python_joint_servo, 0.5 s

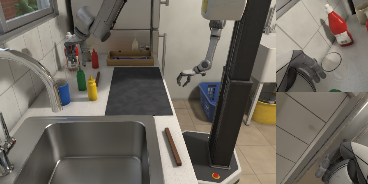R joints -19 41 -64 69 -95 -46 150, 179 -300 663, 26 0 -97, 97 1 26, 15, tips 16 35 135, 25 66 135, 7 66 135, -11 66 131. L joints 87 68 -129 93 22 -4 88, 690 361 1057, 0 0 -100, -92 39 0, 53, tips 13 -16 134, 26 -85 136, 7 -85 135, -11 -43 71. Torso joints 923. Base. Camera 252 1232 1400, 16 -87 -47, -98 -18 0
right.servo_j([-0.334, 0.722, -1.120, 1.200, -1.657, -0.808, 2.613])
right.gripper.move(0.015)
right.move_thumb(0.016, 0.035, 0.135)
right.move_index(0.025, 0.066, 0.135)
right.move_middle(0.007, 0.066, 0.135)
right.move_ring(-0.011, 0.066, 0.131)
left.servo_j([1.510, 1.190, -2.260, 1.618, 0.386, -0.066, 1.535])
left.gripper.move(0.053)
left.move_thumb(0.013, -0.016, 0.134)
left.move_index(0.026, -0.085, 0.136)
left.move_middle(0.007, -0.085, 0.135)
left.move_ring(-0.011, -0.043, 0.071)
torso.move(0.923)
base.move(0.000, 0.000, 0.000)

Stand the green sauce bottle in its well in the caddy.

right.servo_j([-0.334, 0.722, -1.120, 1.200, -1.657, -0.809, 2.614])
right.move_thumb(0.016, 0.035, 0.134)
right.move_middle(0.006, 0.066, 0.135)
right.move_ring(-0.011, 0.065, 0.131)
left.servo_j([1.311, 1.139, -2.099, 1.522, 0.340, -0.087, 1.503])
left.move_thumb(0.013, -0.015, 0.134)
left.move_index(0.025, -0.085, 0.136)
left.move_ring(-0.011, -0.043, 0.072)
